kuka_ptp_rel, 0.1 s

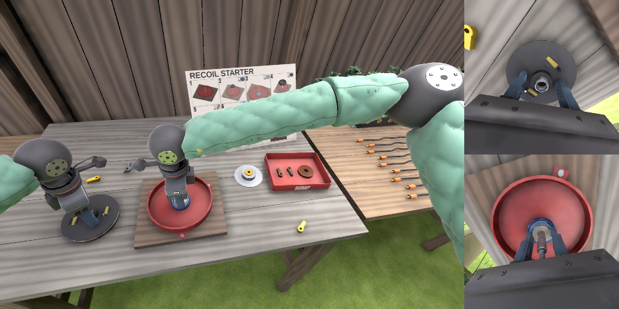R joints 116 6 -108 99 -66 73 -5, 652 215 46, 0 0 -100, 100 -1 0, 34. L joints 124 73 -120 116 99 -88 -20, 654 460 31, 0 0 -100, -86 -50 0, 58. Torso joints 464. Base. Camera 301 167 560, 69 -18 -70, -20 -98 6

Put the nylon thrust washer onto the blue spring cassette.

R: GRIP(55.8)
L: GRIP(18.1)
